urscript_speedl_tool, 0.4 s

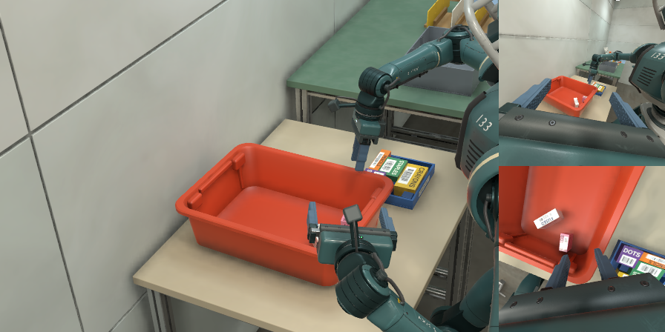R 198 1013 1559, -20 97 -12, -5 11 99, 46. L 113 759 1010, 1 7 100, 99 16 -2, 110. Base. Camera 1193, -4 54 84, 100 7 0

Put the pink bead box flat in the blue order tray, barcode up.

speedl(in_tool([0.025, -0.084, 0.077, -0.24, -0.30, 0.60]), a=5) # right
rq_move(147) # right
speedl(in_tool([0.000, 0.000, 0.000, 0.00, 0.00, 0.00]), a=5) # left
rq_move(0) # left
set_base([0.000, 0.000, 0.000])
